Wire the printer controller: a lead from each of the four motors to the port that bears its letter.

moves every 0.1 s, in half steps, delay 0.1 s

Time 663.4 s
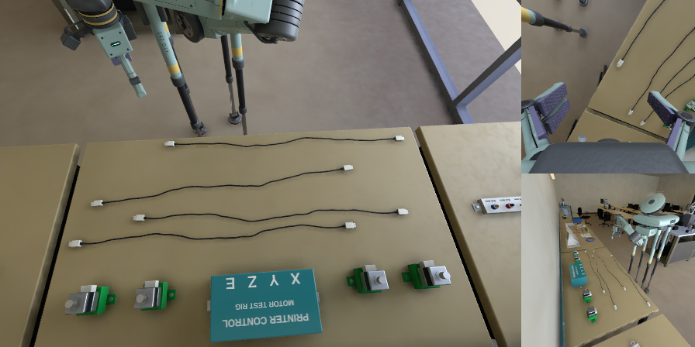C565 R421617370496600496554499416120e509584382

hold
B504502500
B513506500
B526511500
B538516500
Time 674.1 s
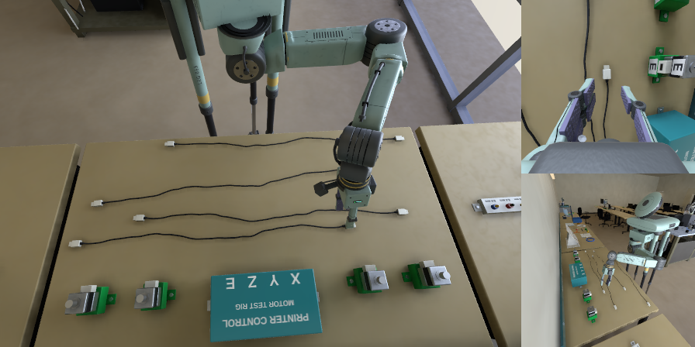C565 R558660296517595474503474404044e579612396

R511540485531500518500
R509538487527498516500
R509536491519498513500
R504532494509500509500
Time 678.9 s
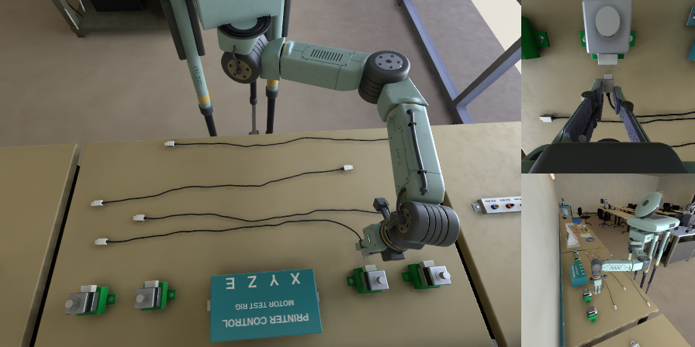C565 R568664276500600500400500495016e573611366

hold
R501500492500498500500
R501500486500496500500
R501500482
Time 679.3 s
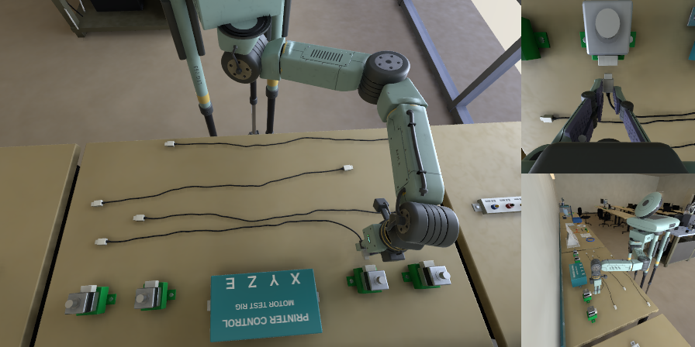C565 R568664275500600500400500494016e573611365

R501498482
R501500482498500500500
R501500480496500500500
R502500476494500500500
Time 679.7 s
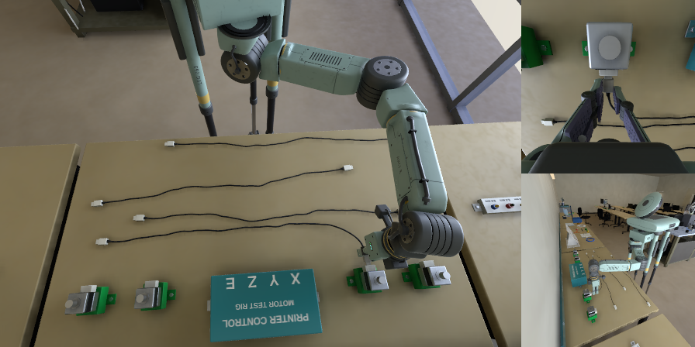C565 R569664272500600501400500493016e571612362

R502500470
R502500474492500499500
R501498484
R500500494494500500500
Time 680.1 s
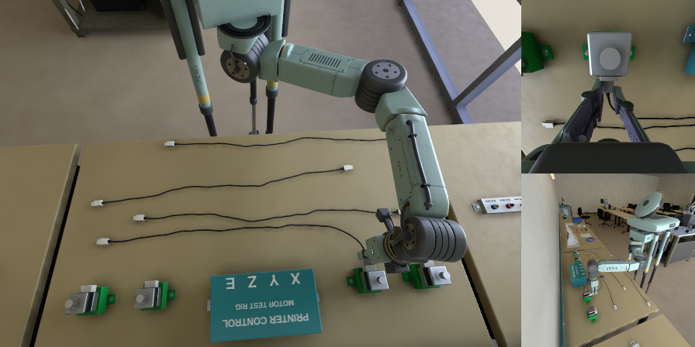C565 R569664270500600501400500493016e570612360

R500498502498500498500
R500498504
hold
hold
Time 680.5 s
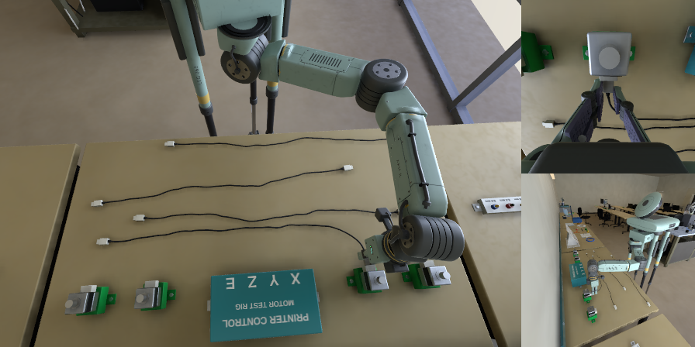C565 R569664270501600500400501493016e571612361

R500498502500502502511
hold
R500498502500500500500
hold
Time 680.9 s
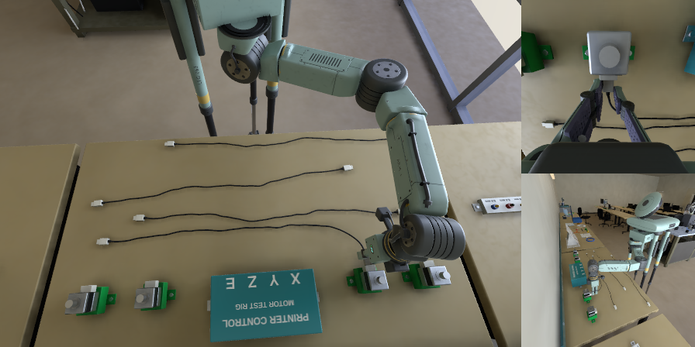C565 R569664271500600500400500493021e571612361

hold
hold
R495490508496504498517e505488514
R491472521490510493500e513478539
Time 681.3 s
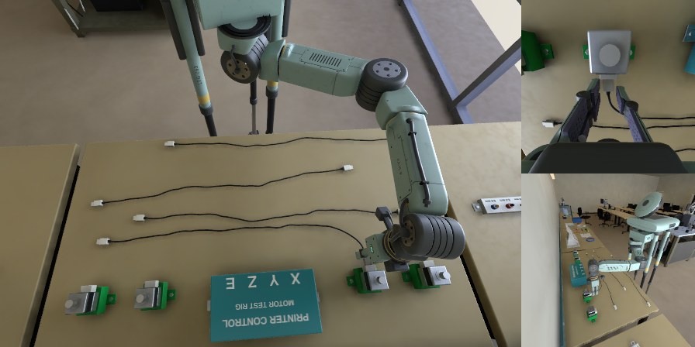C565 R569664271500600500400500493027e571612361

R470464530487518491500e518480555
R436470530485522491500e515484547
R410484522487524491500e508486531
R399492517488526493500e503492514
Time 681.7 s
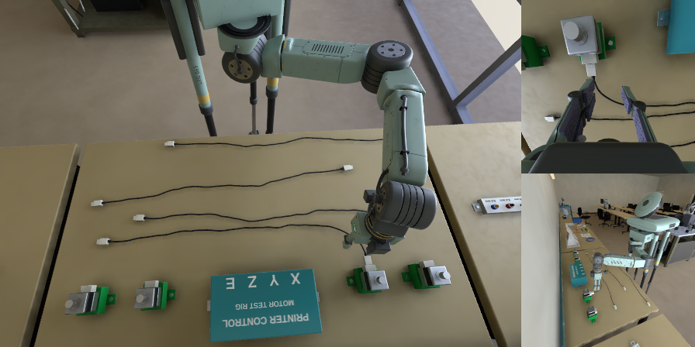C565 R559657277507599489400507507044e574608371

R395496515490526495500e500496502
R395498515490524495500e498496496
R393498515490524495500e495494488
R391498515490526497500e493494483
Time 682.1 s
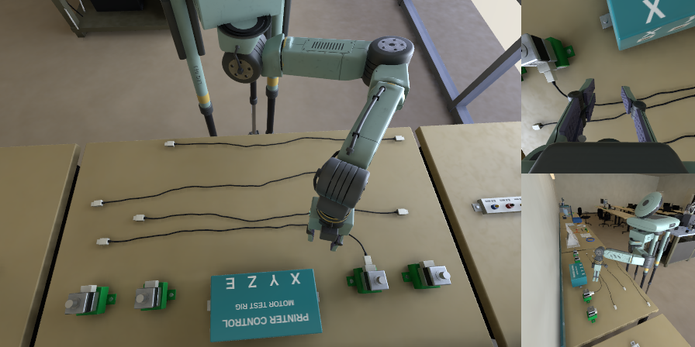C565 R536656280509597479404514524044e575606372

R391498513490526497500
R393500509492526499500
R391502509494526500500e483498457
R393502507494526500500e475492450
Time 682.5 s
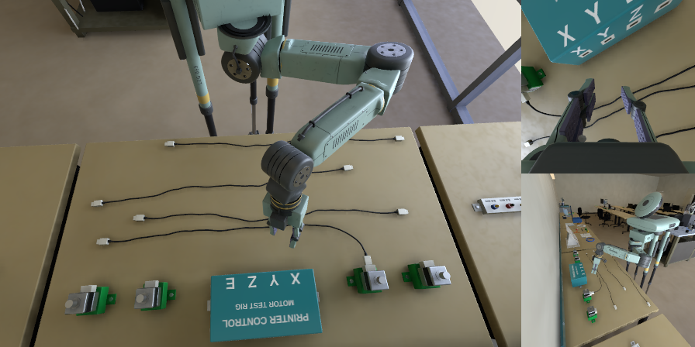C565 R515656283507596472410518540044e572605367

R391502505496528500500e472494444
R392504503498528500500e466496438
R392506503500528500500e460498433
R392506501500528502500e456502433
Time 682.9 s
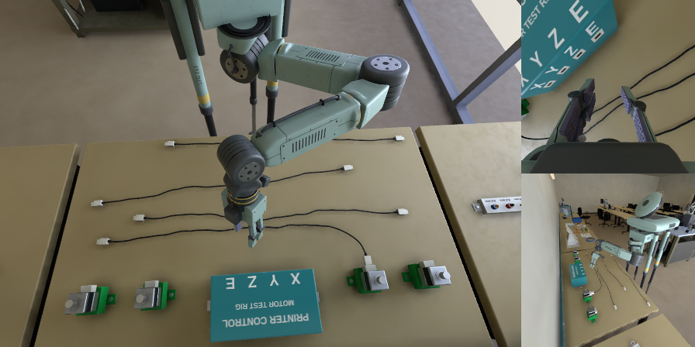C565 R489657284501595468421521558044e566604354

R392506501500530502500e450504432
R392508501500530500500e446500434
R394508501498528500500e440500436
R394506501498528500500e436504438
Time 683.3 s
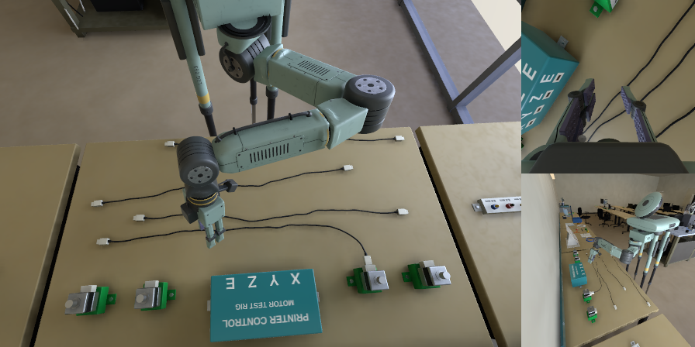C565 R465658284494595468436521574044e555603339

R394506501500528500500e434504441
R392506501500530500500e424502443
R392506499498528500500e425502449
R392506501496528500500e421504453
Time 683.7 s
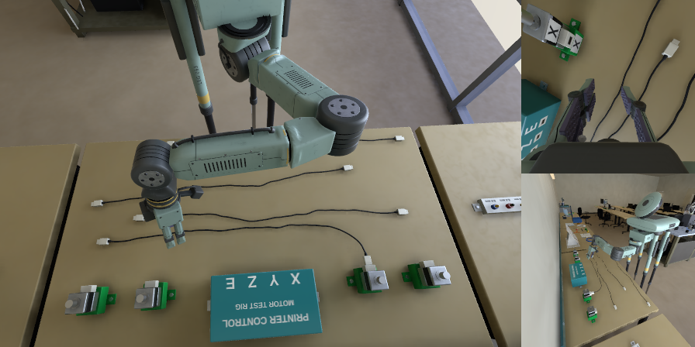C565 R442660284488595470454521586044e539604326

R392506501496528500500e419506456
R394506501498528500500e418506462
R394506501498528500500
R394506501496528500500
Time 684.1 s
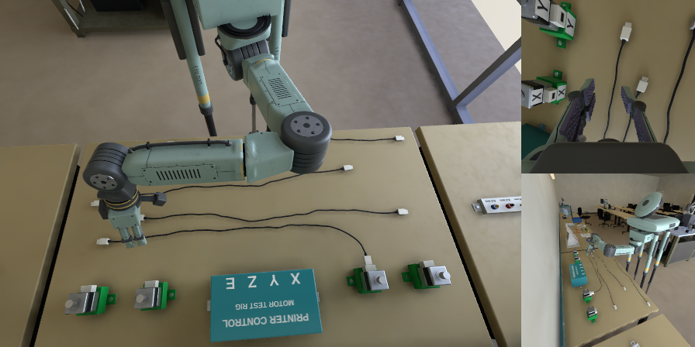C565 R418661284482594472473523594044e521604316

R408504500496524500500
R428504499496520500500e439500488
R456502499498512500500e460500493
R482500499e484502497
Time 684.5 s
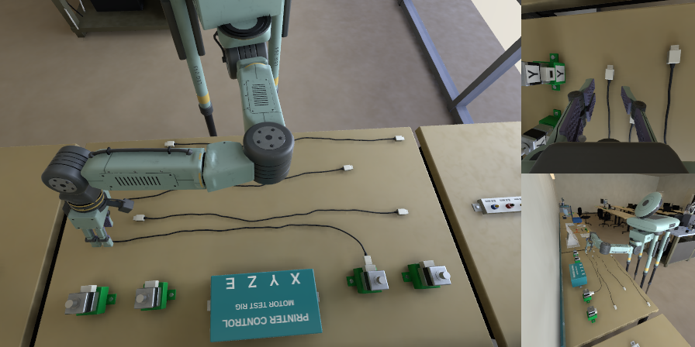C565 R400662285479594473489525596044e504606311

hold
R502500500
hold
R500504498502502498490
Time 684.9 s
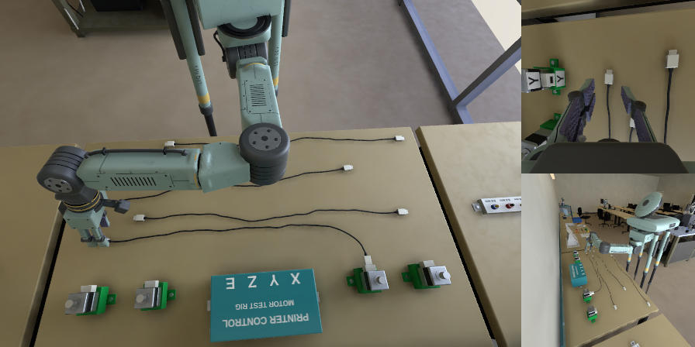C565 R399662285478594473490525596044e502607311

R498510496509502493500
R497516492515500487500
R495520490521500483500
R495520490523502482500
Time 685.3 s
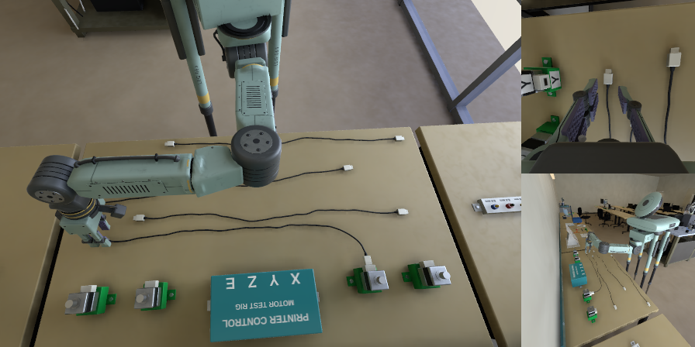C565 R398665283485597481492518598034e498608310

R497520490521502481500
R497522492519502483500
R496524494515502487500
R498524496509500493500
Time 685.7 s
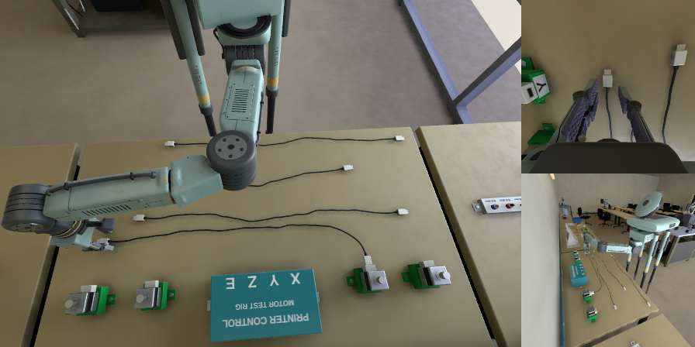C565 R397670281497600497495503600034e486611309

R500524498504500496500e486508499
R500520500e496502500
hold
hold
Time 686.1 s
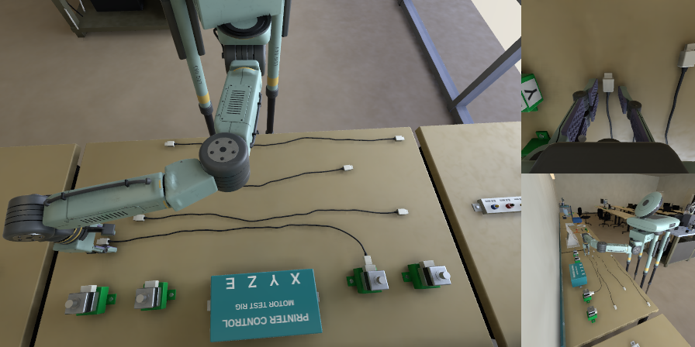C565 R397674281500600500495500600034e483613309

hold
R500504500500500500466
hold
hold
hold
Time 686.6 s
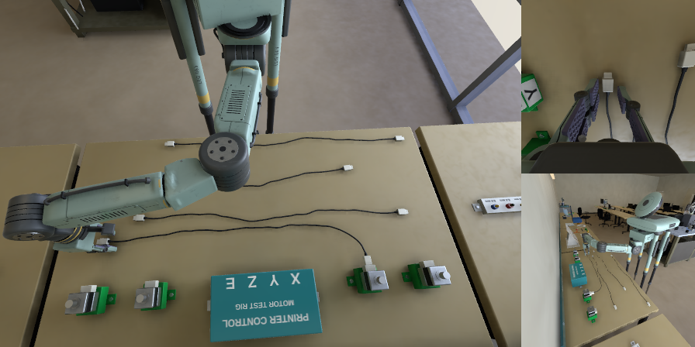C565 R397674281500600500495500600028e483613309

hold
R500502500
hold
hold
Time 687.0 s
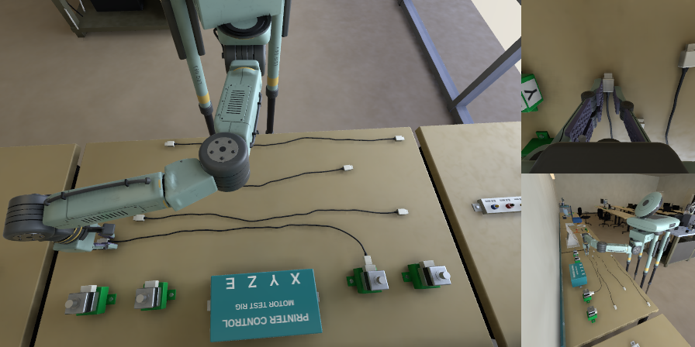C565 R397674281500600500495500600016e483613309

hold
hold
R500482500496492506500
R502464500489484511500
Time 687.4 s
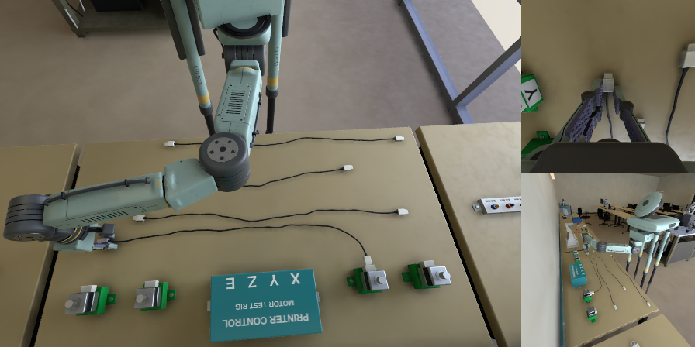C565 R397674281500600500495500600016e483613309

R518452497485476513500
R534452498485472515500
R552458498485470515500e584470510
R564466498487468515500e589468516
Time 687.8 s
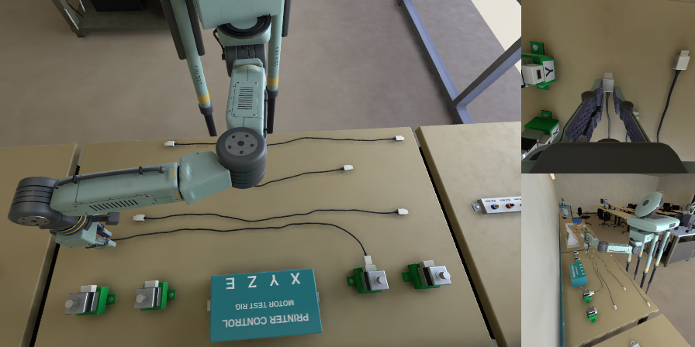C565 R400666281493599491481508598016e494608310

R568470497489466513500
R570472497491466513500
R570478499493466512500
R572480499493466510500
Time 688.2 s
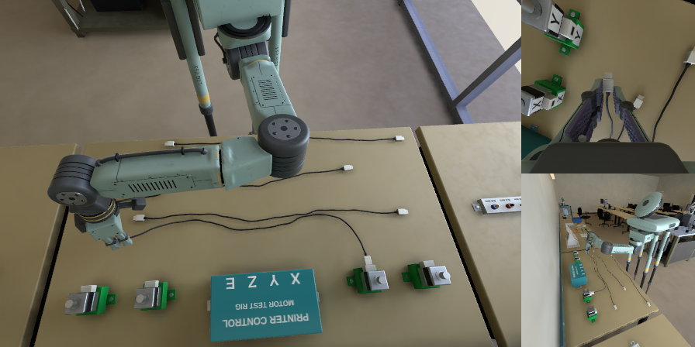C565 R415658280485596477454514588016e513603314

R574486501497464510500e570486531
R572492501501464508500
R572496501504464506500
R570500501504464506500
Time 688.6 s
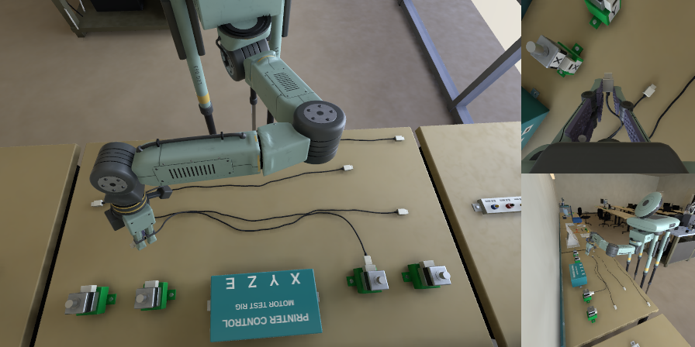C565 R431655280485594470431512572016e528601320

R570500501504464506500e552496532
R572502501506464506500e552494536
R574502501508464505500
R572506501510464503500
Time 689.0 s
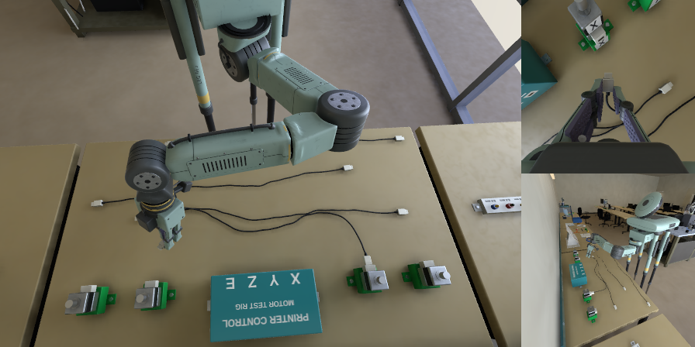C565 R447655280488594469414506550016e540600328

R570508501512464503500
R568510499514466501500
R568512497518468499500e525500522
R568516497520468499500e521498519
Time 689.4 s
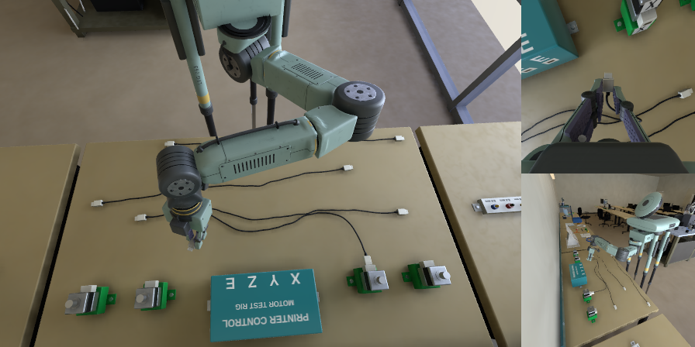C565 R462656280494597475403500526016e548602334

R566516496520468499500
R563518494522470497500
R551520481520476497500
R540520469518482499500
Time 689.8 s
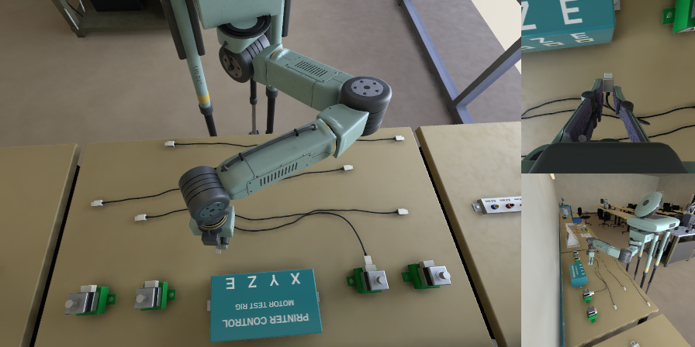C565 R477660280498599489400499503016e552603337

R521518459512490499500
R509516459508496499500
R502510474e483500485
hold
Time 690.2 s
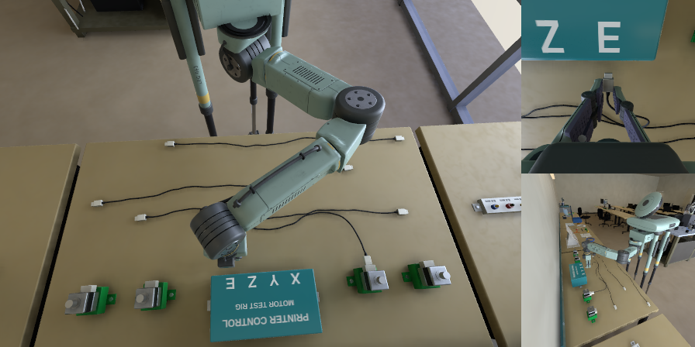C565 R482663273500600499400499493016e549606333

hold
hold
R501498492
R501498486
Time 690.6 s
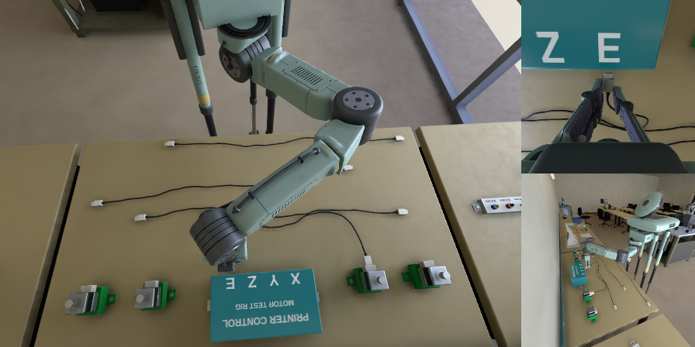C565 R482664271500600500400500493016e549605333

R501500482
R501500482
R501500482
R501500480498500500500
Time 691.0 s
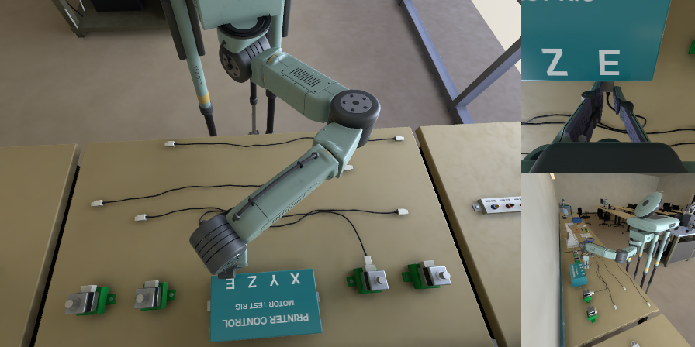C565 R483664267500600500400500493016e547606331

R501500478496500500500
R502500474494500500500
hold
hold
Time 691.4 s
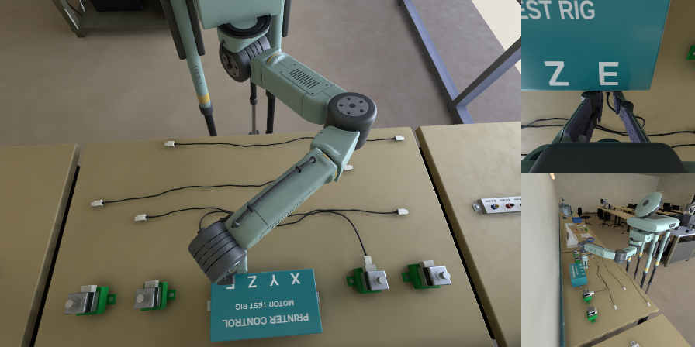C565 R483664265500600500400500494016e545607330

R501500492496500500500
R500500502498500500500
R500498504
hold
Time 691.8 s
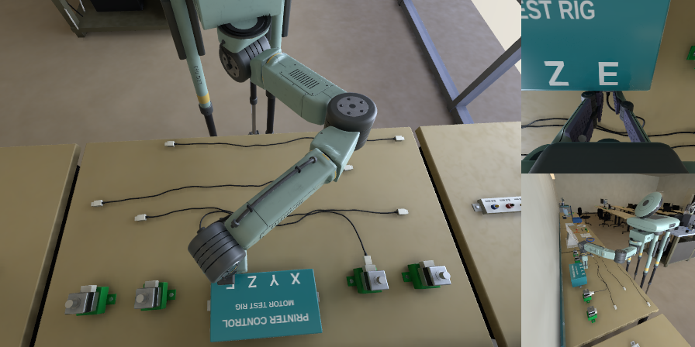C565 R483664265500600500400500494016e546607330

hold
R500498502500500500511
hold
hold
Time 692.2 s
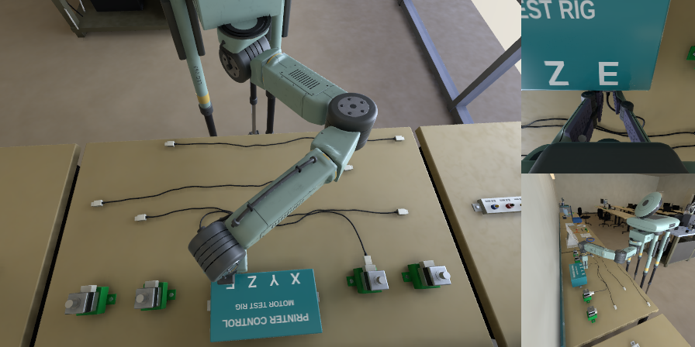C565 R483664265500600500400500493017e546607330

hold
R499492508496504500517
R495472522490510501500e519480521
R486464531484518501500e522472528
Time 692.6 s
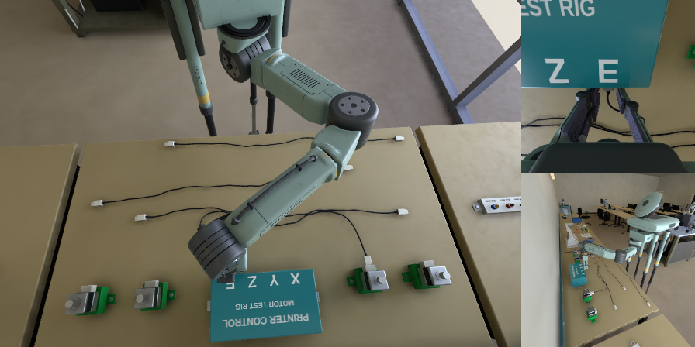C565 R483663266500600499400500495030e547606331

R470470534480526501500
R458482531480530499500
R450490529482532499500
R448496527482532499500
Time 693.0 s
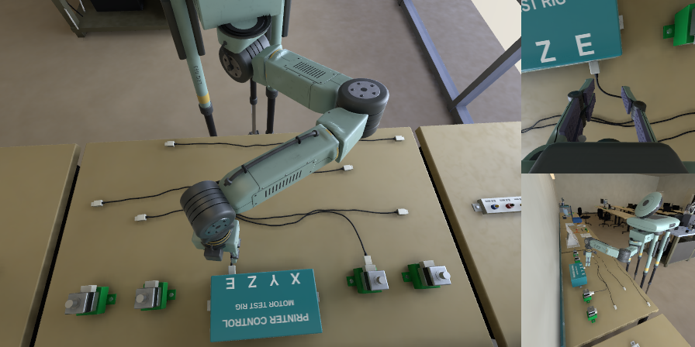C565 R477657273499599485401501512044e551602336

R446498526484532499500
R444498526486534499500e490494493
R444500528488534497500
R444502528490534497500
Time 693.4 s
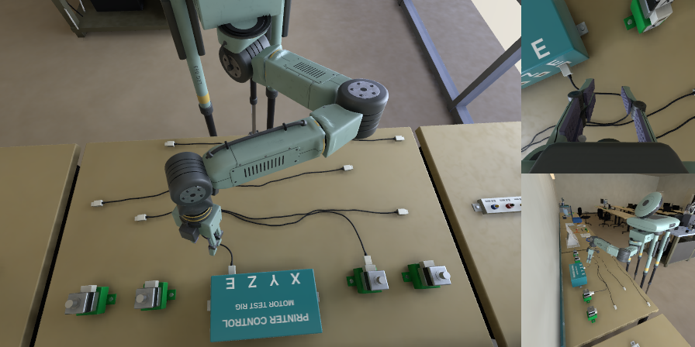C565 R465656279495596473407505536044e550601335

R446506526492536495500
R446508528494536496500
R444508528494536494500
R446508526496536494500e469496478
